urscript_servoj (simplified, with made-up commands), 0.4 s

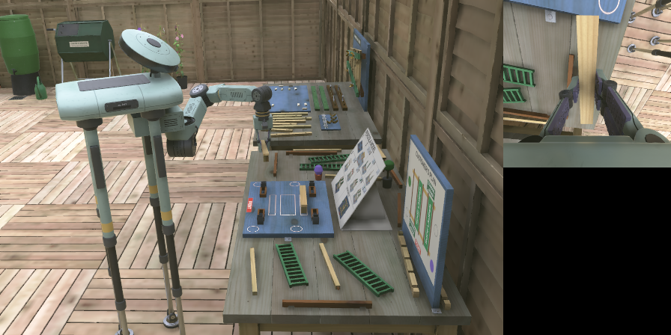R joints -64 107 70 122 66 97 42, 599 -11 142, 1 1 -100, -96 27 -1, 23. Torso joints 616. Base. Camera -195 -2021 962, 31 86 -39, 93 -36 -4
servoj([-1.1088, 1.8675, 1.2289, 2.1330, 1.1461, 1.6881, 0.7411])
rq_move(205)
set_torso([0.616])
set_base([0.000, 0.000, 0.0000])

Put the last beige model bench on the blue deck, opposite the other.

servoj([-0.8955, 1.9316, 1.2204, 2.1553, 1.0831, 1.6446, 0.5437])
rq_move(255)
